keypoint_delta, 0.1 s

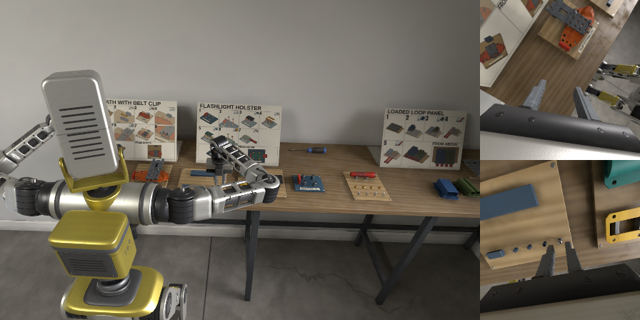R -57 874 994, 0 100 4, 100 0 -1, 21. L -591 771 1009, 40 91 14, 33 0 -94, 54. Base. Camera 916, 2 60 80, 100 -4 0

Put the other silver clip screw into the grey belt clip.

R500512500 B500500500
